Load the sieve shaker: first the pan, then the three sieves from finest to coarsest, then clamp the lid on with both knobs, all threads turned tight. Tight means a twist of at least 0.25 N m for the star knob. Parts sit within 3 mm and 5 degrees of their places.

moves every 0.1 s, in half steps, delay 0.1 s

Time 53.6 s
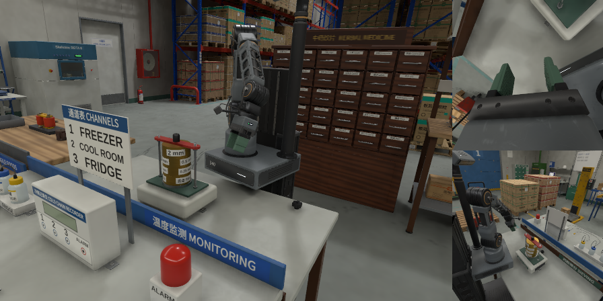C518 R515573483471593477464512592056e519478562

R598562502509468482500
R593566511512468485500
R590570518513468487500
R586572524512468487500
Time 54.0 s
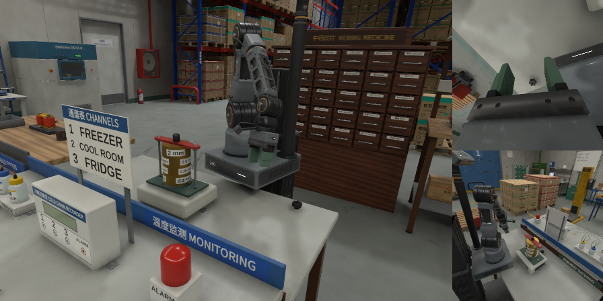C518 R536586483487597479444510582056e522478549

R583572527512468489500
R579574532514468493500
R578576535515468495500
R577576537516468496500
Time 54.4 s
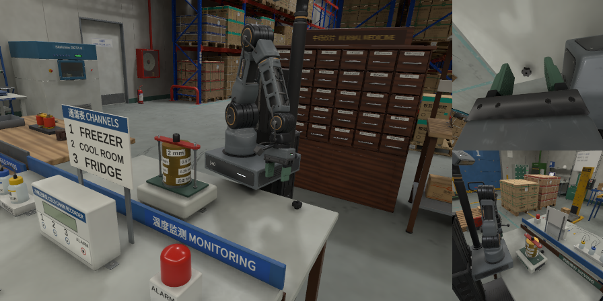C518 R554602489497599487427507568056e532481535

R574574539517470498500
R565568536513476500500
R556560532509482500500
R539544525506490499500
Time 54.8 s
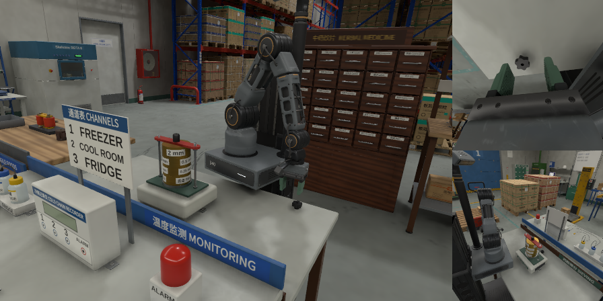C518 R571618497499600498413500550056e551491522

R523528515504496498500
R510512506
R504504503
hold
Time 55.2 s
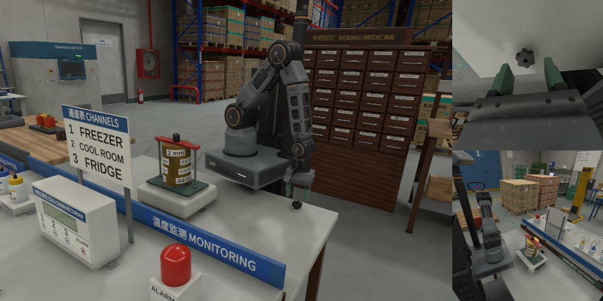C518 R576623500500600500412500547056e555494520

hold
R500508500
R501520497
R503534496
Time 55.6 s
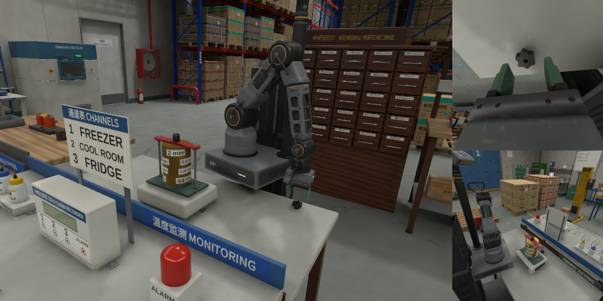C518 R576626500500600500412500547056e556496519

R503544496500498500489
R501538497
R500526500
R500512500
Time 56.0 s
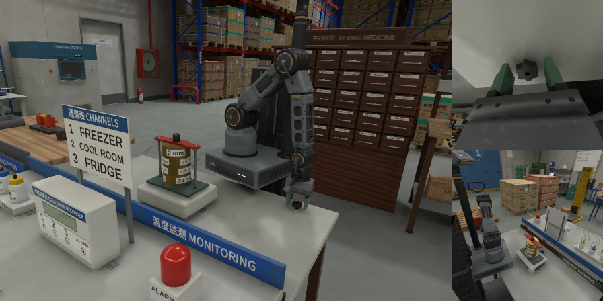C518 R576633500500600501411500546051e561502514

hold
hold
R500498500500502500460
R500498500500500500460
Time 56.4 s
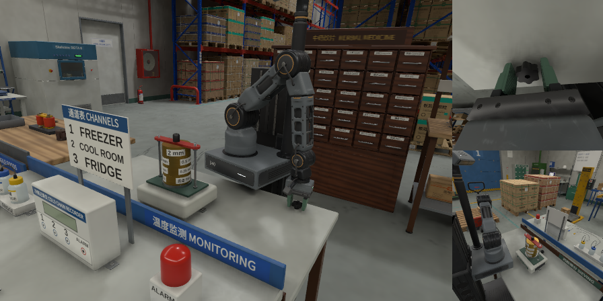C518 R576634499500600500412500547038e561502514

R500500500500500500462
hold
hold
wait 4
R500488500
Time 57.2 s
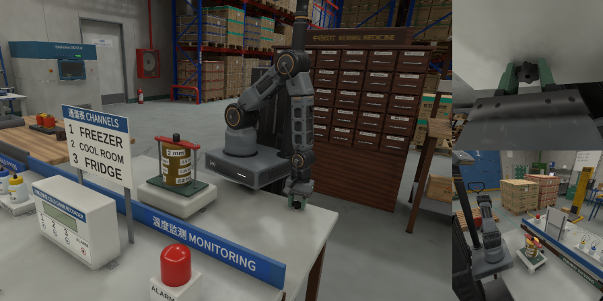C518 R576634499500600500412500547037e561502514

R497474499
R490458498
R479444495500502500500
R461430489500506500500
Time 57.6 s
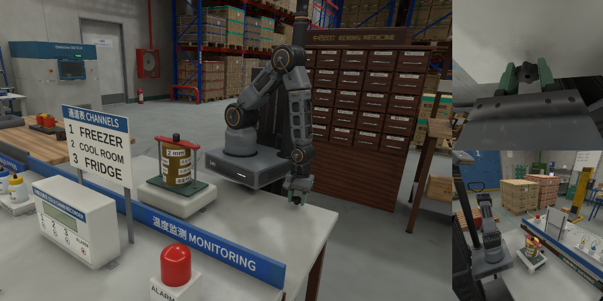C518 R574625499500600500412500547037e555495518

R444422483500510500500
R436420479500512500500
R433420478501512502500
R428422478501514502500
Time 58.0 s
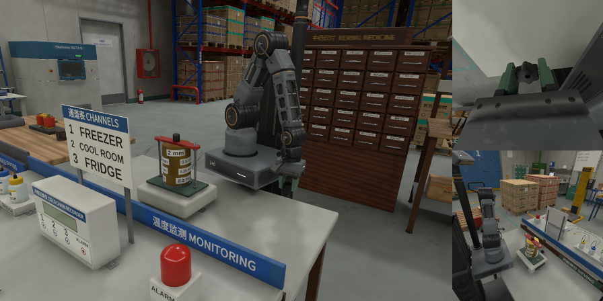C518 R563610495501600500415501553037e542486525

R427424479499514503500
R423428481499512503500
R420432484501512502500
R413438492500514500500
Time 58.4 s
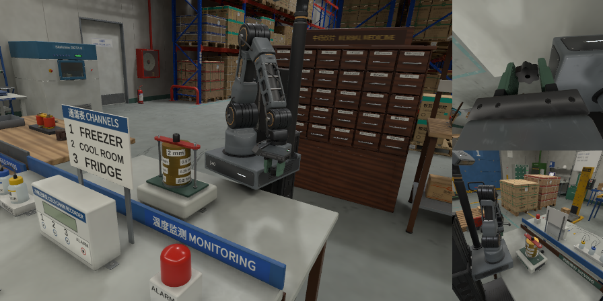C518 R547594491500600500421500561037e527479539

R408446499500514500500
R404450506501512502500
R403452507501512502500
R403452507501512502500
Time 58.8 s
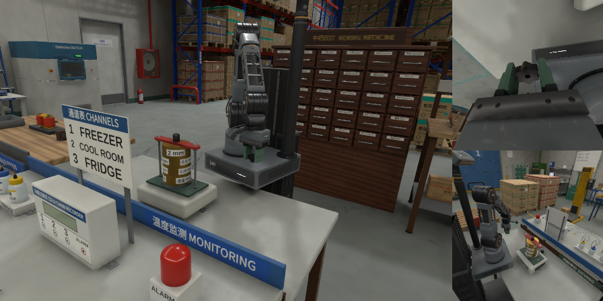C518 R527582491501600500427501569037e521477553

R404450506501512502500
R404450506501512502500
R402452505501512502500
R399456504501514502500
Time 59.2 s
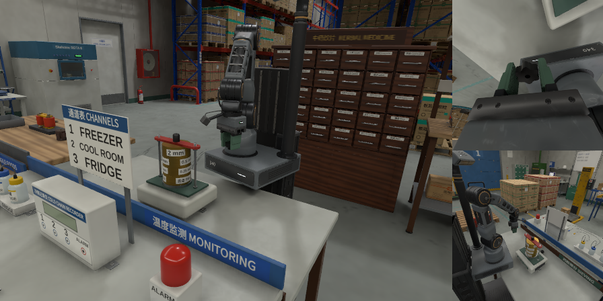C518 R506572492501600500434501575037e522478562

R399460504501512502500
R406470505501510502500
R417480504501508502500
R437492500
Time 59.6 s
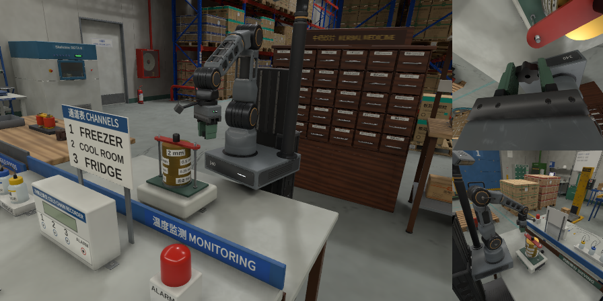C518 R486564493501600500441500580037e524478560

R462498499
R482500500
hold
hold
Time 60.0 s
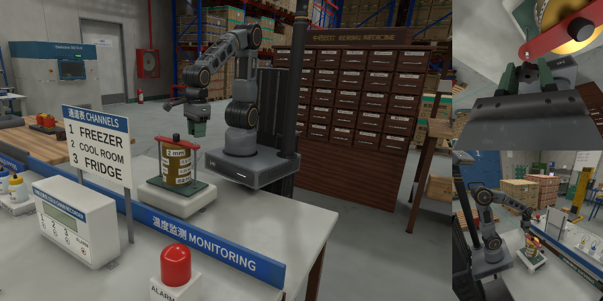C518 R479563493500600501441499581037e522478556

R499502498
hold
R497504499
R496508497498502501500
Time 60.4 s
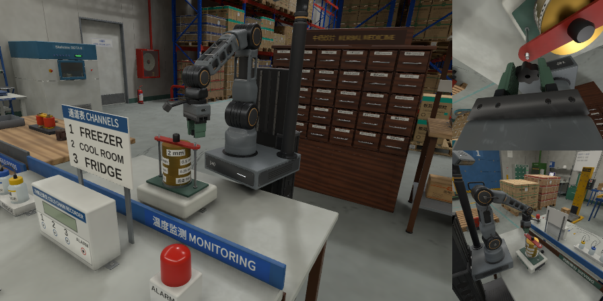C518 R479564493500600501441499581037e522478556

R496510497
R495510498
R495510498
R497510499
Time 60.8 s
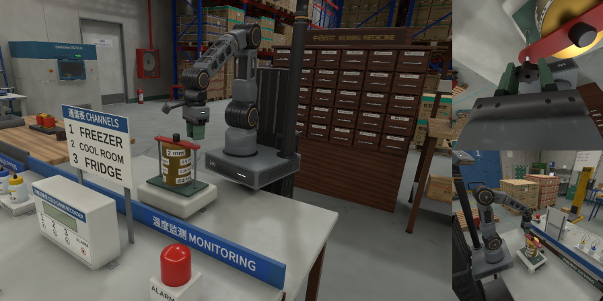C518 R478566493500600500442500581037e521477555

R500510500
R500512500
R500512500
R500512500
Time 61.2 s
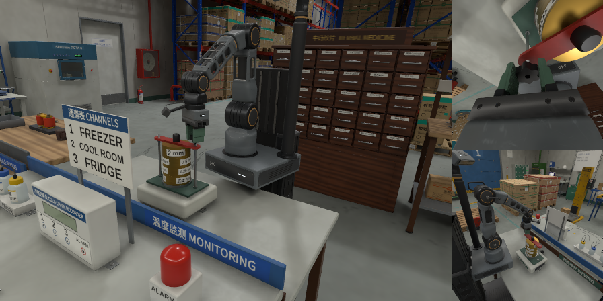C518 R478568493500600500442500581037e520477554

R500510500
R500510500
hold
hold
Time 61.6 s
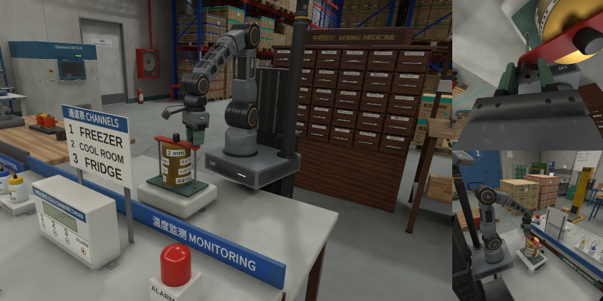C518 R478570493500600500442500581037e519477553

R499506498497544499500
R499506498497588499500
R501506497500608500500
R501506497500610500500
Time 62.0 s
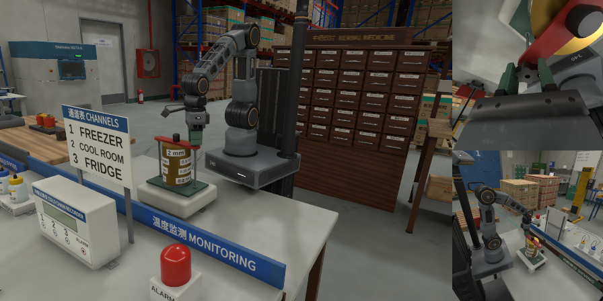C518 R478570493500600500489500599037e519477553

R501506497500610500500
R501506497500608500500
R501506497500610500500
R499506498500610500500
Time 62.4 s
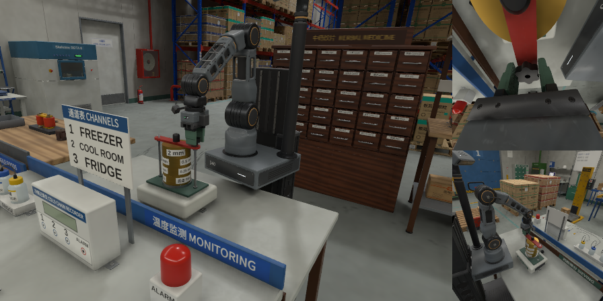C518 R478570493500600500556500583037e519478553

R498506496500610500500
R498506496500610500500
R498506496500610500500
R498506496500610500500
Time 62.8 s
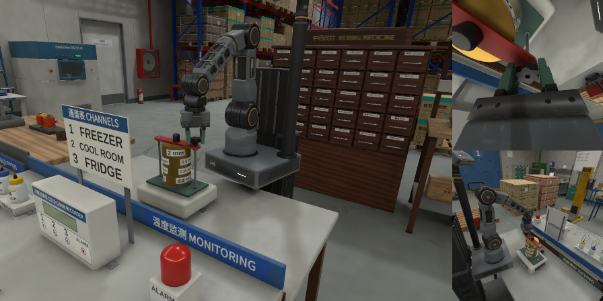C518 R478570493500600499600500507037e519478553

R498506496500610500500
R498506496500608500500
R498506496500608500500
R498506496500610500500
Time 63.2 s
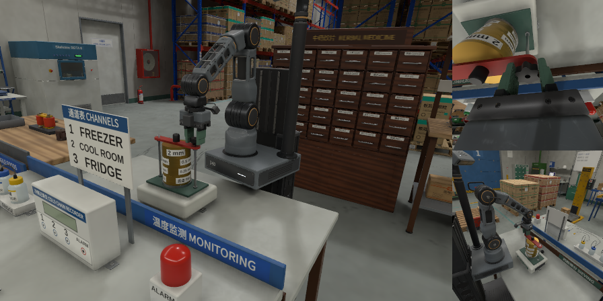C518 R478570493500600499581500441037e519478553

R496506497500610500500
R496506497500610500500
R496506497500610500500
R497506499500610500500
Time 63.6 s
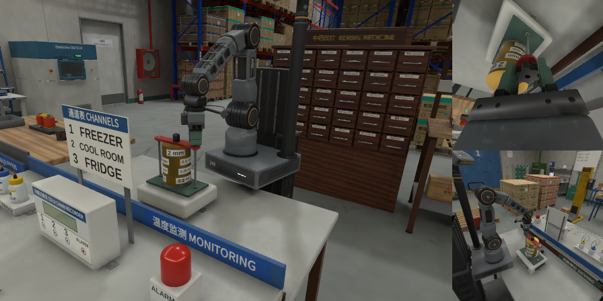C518 R478570493500600499503499400037e519478553

R497506499500610500500
R497506499500610500500
R497506499500610500500
R497506499500610500500
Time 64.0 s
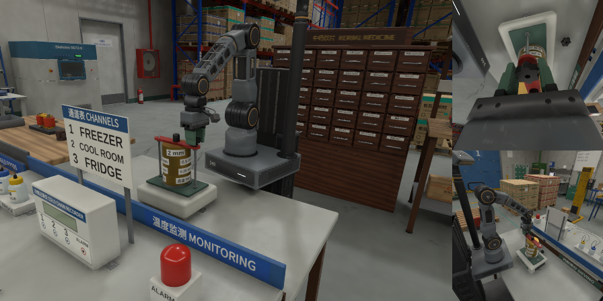C518 R478570493499600499430499429037e519478553

R497506499500610500500
R499506498500608500500
R499506498500608500500
R499506498499604498510
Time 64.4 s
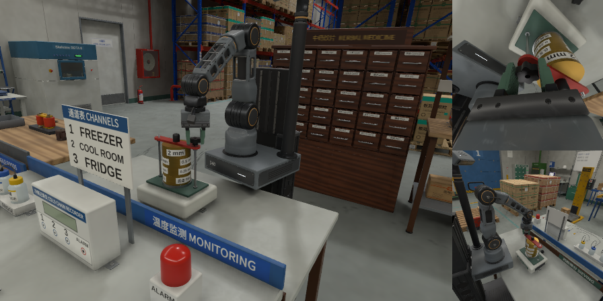C518 R478570493499600499400499490037e519478553

R499506498499570498509
R499506498500532500500
R500506500500510500500
R501500502
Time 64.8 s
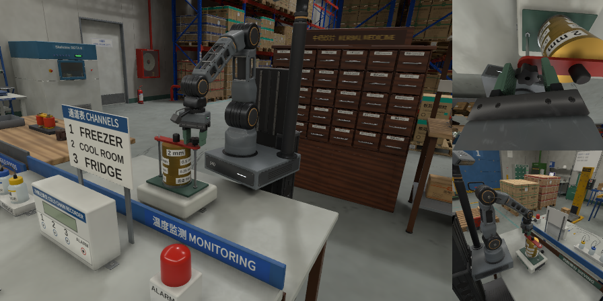C518 R477571492500600499406500533046e519478552

hold
hold
hold
hold
R499500498500456500500
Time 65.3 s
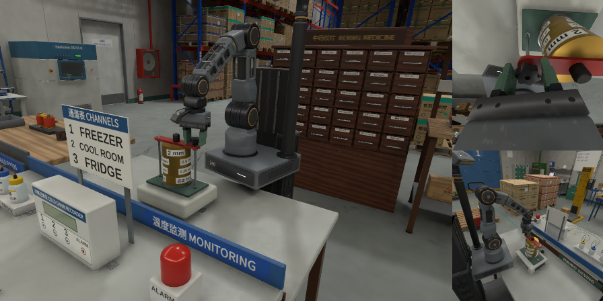C518 R477571493500600499406500533046e519478553

R499500498500410500500
R498500501500392500500
R498500501500392500500
R500500500500392500500
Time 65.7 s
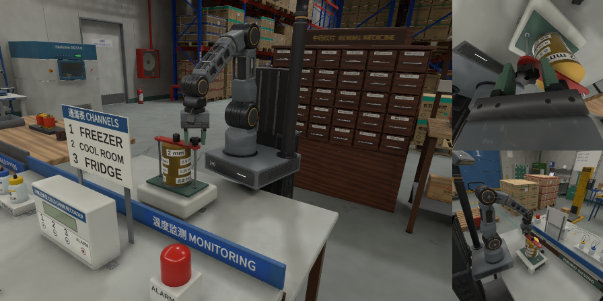C518 R477571493500600499404499471046e519478552

R500500500500390500500
R500500500500390500500
R500500500500390500500
R500500500500390500500
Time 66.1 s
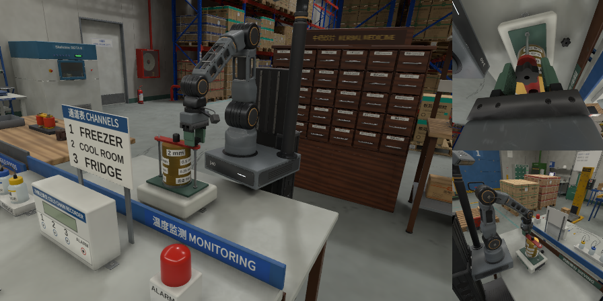C518 R477571493500600499455499411046e519478552

R500500500500390500500
R500500500500392500500
R499500498500392500500
R499500498500390500500
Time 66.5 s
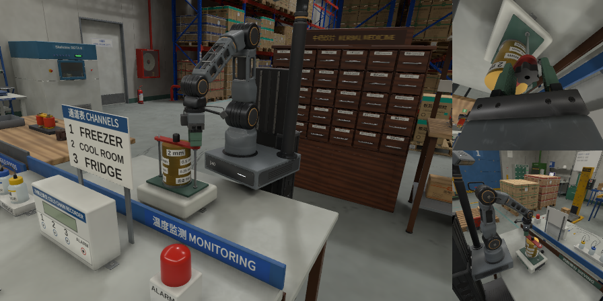C518 R477571492500600499543500410046e519478552

R500500500500390500500
R501500502500392500500
R500500500500392500500
R500502500500390500500
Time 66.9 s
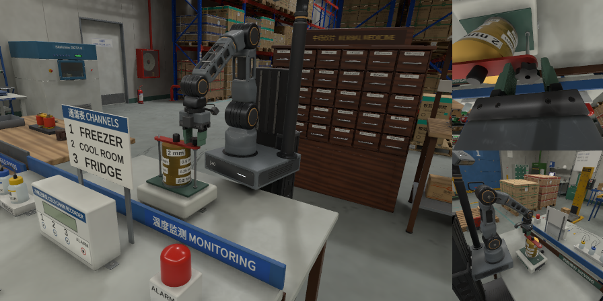C518 R477571492500600499592500460046e519478552

R500502500500390500500
R500500500500390500500
R500498500500390500500
R500500500500392500500
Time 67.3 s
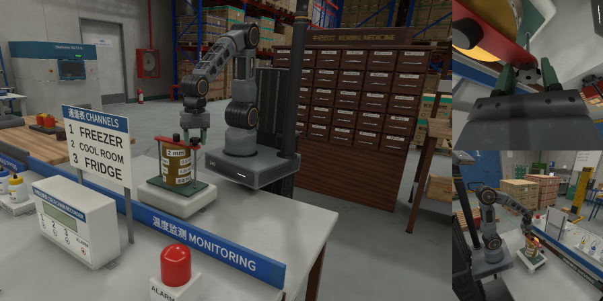C518 R477571492500600500587500549046e519478552

R500500500500392500500
R500500500500390500500
R500500500500390500500
R501500502500390500500
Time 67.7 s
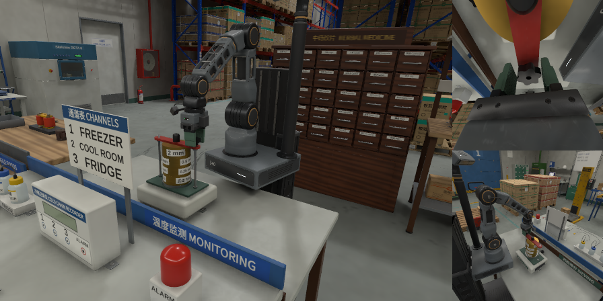C518 R477571492500600500534500594046e519478552

R500500500500392500500
R500500500500392500500
R500500500499398498460
R500500500499430498460
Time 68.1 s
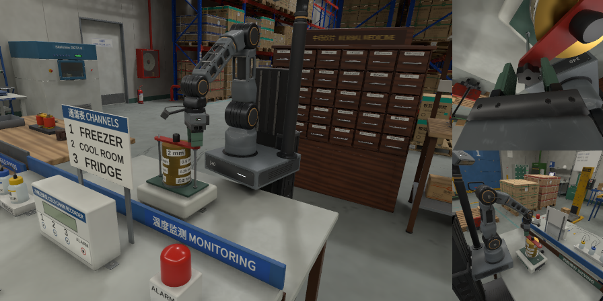C518 R477571492500600500448500585046e519478552

R498500501498476501460
R500500500500536500500
R500500500500584500500
R500500500500606500461
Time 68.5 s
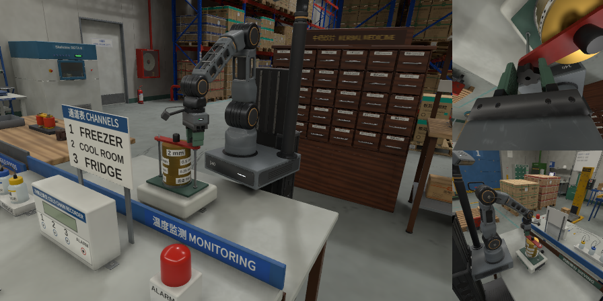C518 R477571493500600499455501589037e519478552

R500500500500610500500
R499500498500610500500
R499500498500610500500
R499500498500610500500
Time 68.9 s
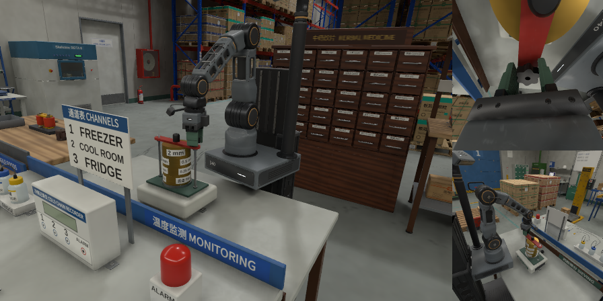C518 R477571493500600499544501590036e519478552

R501500497502610499500
R501500497502610499500
R499500498502610499500
R498500496502610499500
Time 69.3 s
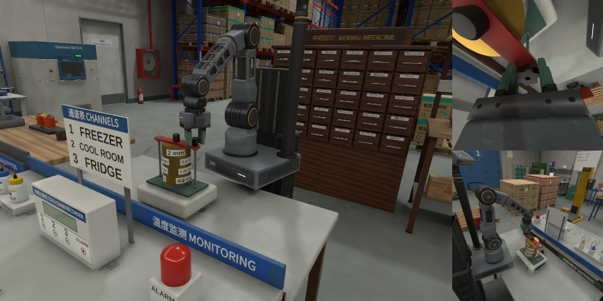C518 R477571493500600499592501539036e519478552

R498500496502610499500
R498500496500610500500
R498500496500610500500
R498500496499610498500
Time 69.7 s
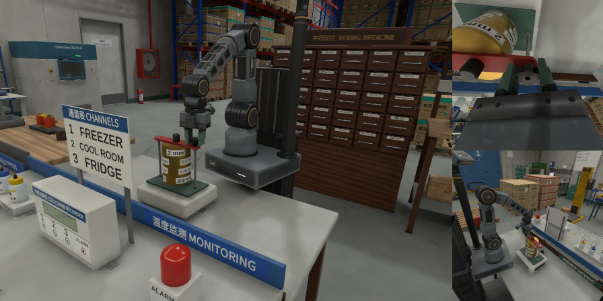C518 R478571493499600499592500460036e519478552

R498500496499610498500
R496500497500608500500
R496500497499608498500
R496500497499610498500
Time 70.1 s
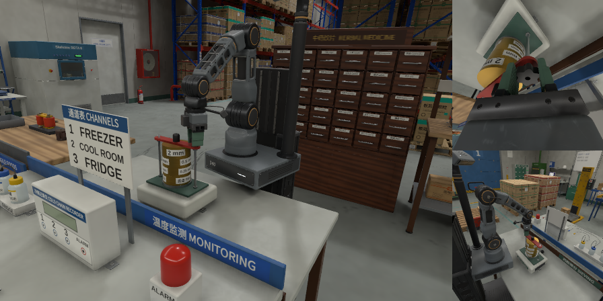C518 R478571493500600500524500403036e519478552

R496500497500610500500
R496500497500610500500
R496500497500610500500
R497500499500610500500
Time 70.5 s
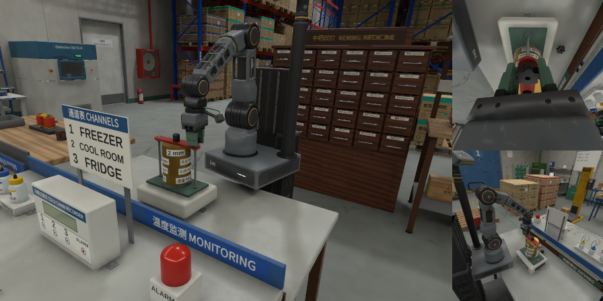C518 R478571493500600500446500416036e519478552

R497500499500610500500
R497500499500610500500
R497500499500610500500
R497500499500610500500
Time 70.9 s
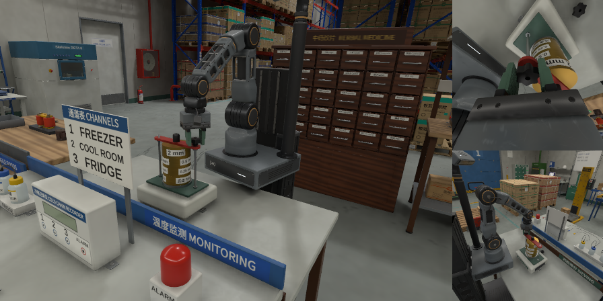C518 R478571492500600500404500472036e519478552

R498500501500604500510
R498500501500570500500
R498500501500532500500
hold
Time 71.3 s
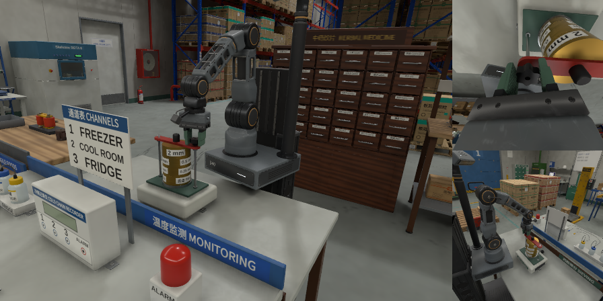C518 R477571492500600499406500533043e519478552

hold
hold
hold
R500500500500454500500
R500500500500410500500
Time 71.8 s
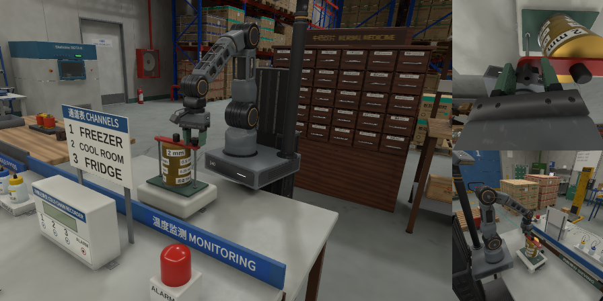C518 R477571493500600499403500523046e519478552

R500500500500392500500
R500500500500390500500
R500500500500390500500
R500500500500390500500
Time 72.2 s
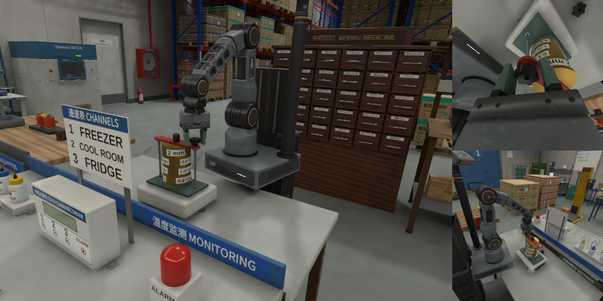C518 R477571492500600500411500454046e519478552

R500500500500390500500
R500500500500390500500
R500500500500392500500
R500500500499392498500
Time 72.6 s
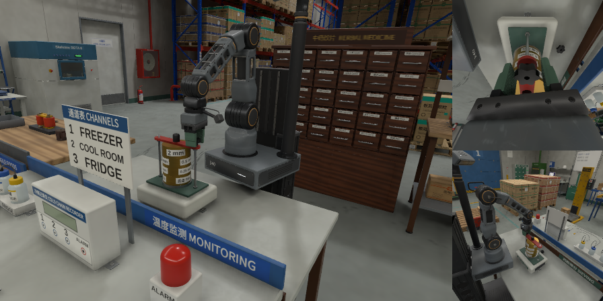C518 R477571492500600500483500401046e519478552

R500500500499390498500
R500500500500390500500
R500500500500390500500
R500500500500390500500
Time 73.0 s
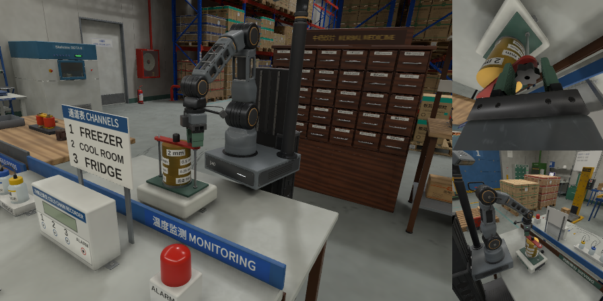C518 R477571492500600500552500414046e519478552

R500500500500390500500
R500500500500390500500
R500500500500390500500
R500500500500392500500
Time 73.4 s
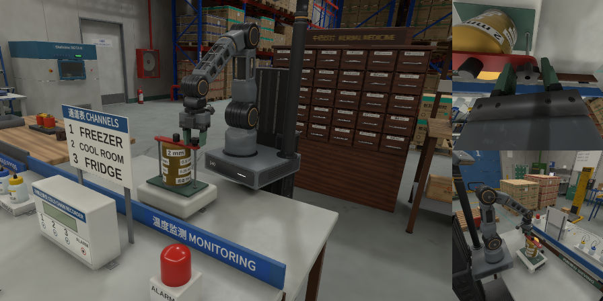C518 R477571492500600500598500479046e519478552

R500500500500392500500
R500500500499390498500
R498500501499390498500
R498500501498390501500
